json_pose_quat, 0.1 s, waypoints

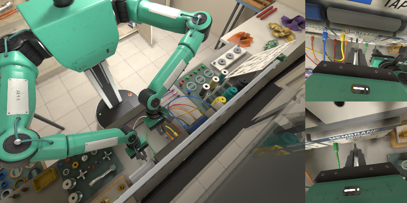R 663 -102 90, 50 0 -87, -1 -100 0, 13. L 648 39 253, 49 -2 -87, -6 -100 0, 13. Base. Camera 756 -107 923, -35 28 -89, 63 78 0
{"right": {"position": [0.663, -0.102, 0.090], "rotation": [0.001, -0.966, 0.003, -0.259], "gripper": 0.013}, "left": {"position": [0.648, 0.039, 0.253], "rotation": [0.006, 0.967, -0.027, 0.252], "gripper": 0.013}, "base": [0.000, 0.000, 0.000]}

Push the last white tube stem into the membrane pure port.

{"right": {"position": [0.665, -0.104, 0.093], "rotation": [0.002, -0.966, -0.001, -0.259], "gripper": 0.000}, "left": {"position": [0.648, 0.038, 0.253], "gripper": 0.001}, "base": [0.000, 0.000, 0.001]}
